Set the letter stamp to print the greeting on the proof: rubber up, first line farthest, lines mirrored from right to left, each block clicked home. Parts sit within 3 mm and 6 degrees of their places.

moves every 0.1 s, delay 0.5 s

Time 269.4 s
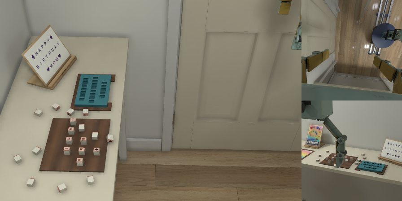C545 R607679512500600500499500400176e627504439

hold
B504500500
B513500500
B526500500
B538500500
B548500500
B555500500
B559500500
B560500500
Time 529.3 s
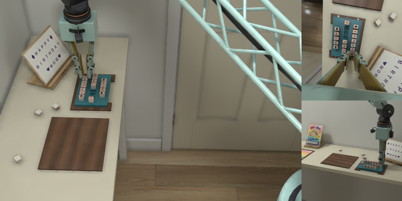C545 R440746540500600500400500501017e497584472

R501503500
R500505500
R499509500
R500512500
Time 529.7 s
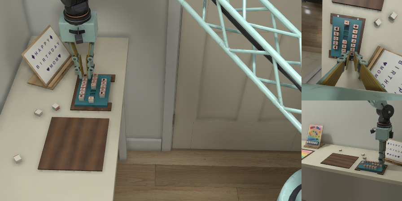C545 R440747540500600500400500501017e497584472

R500513500
hold
hold
R500508499
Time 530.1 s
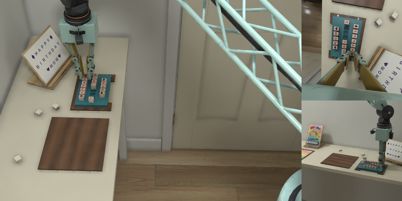C545 R440748540500600500400500501017e497586472

R500504499500500500510
R500503499500500500506
hold
hold
R500501500
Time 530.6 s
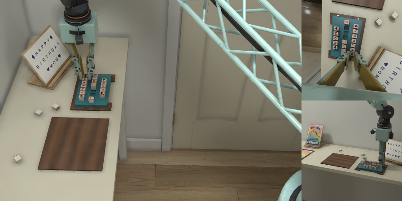C545 R440748540500600500400500501017e497586472

R500496500
R500490498
R496483489498503500500
R490481478495507500500
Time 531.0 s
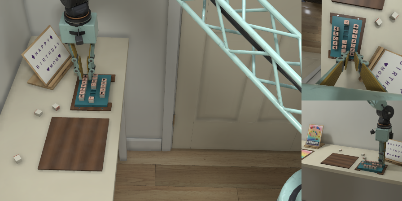C545 R439748540500600500400500501023e497585472

R484488464491510501500
R480495454488513501503
R478500449487514502503
R478500448487514503500
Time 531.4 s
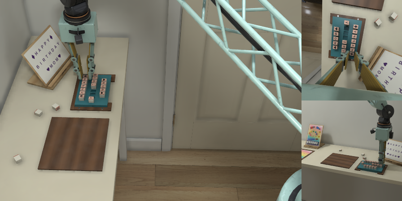C545 R440745539500600500400500502023e497582471

R479499447486515504500
R478499448486515505500
R478500449486514505500
R477499448486514506500
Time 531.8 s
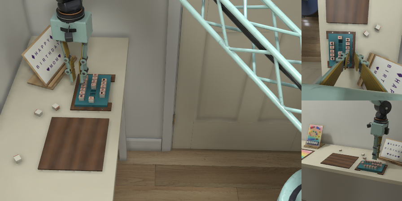C545 R432741523498599488402500518023e494580466

R477499449487515507500
R478499449487515508503
R478499449488515508500
R478500449488514509503
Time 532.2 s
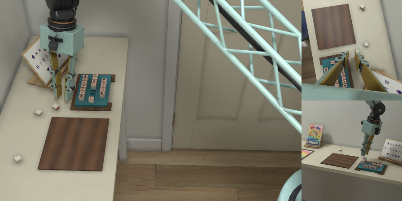C545 R423741501488596473408500539026e491577463

R478499448489514510500
R478498449489515510500
R478499451490514510500
R480501455491513510500
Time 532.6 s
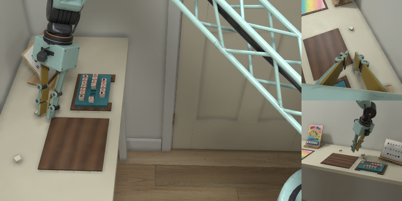C545 R414740481475590463417500555027e489574459

R487505469493509507500
R494508485496504504500
R497509496498501502500
R499507499
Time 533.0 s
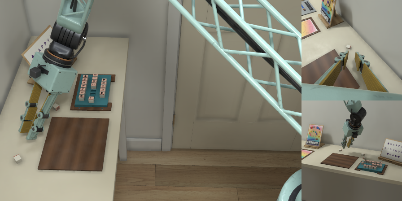C545 R405740459456580458431500572030e486571454

hold
hold
hold
hold
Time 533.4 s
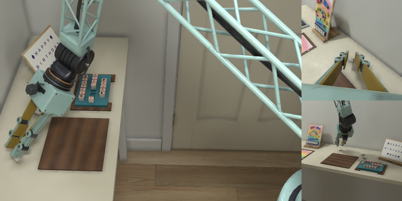C545 R399742446443572459441500581030e482574451

R500511502500498500500
R501521503500497500500
R500521503
R500511500
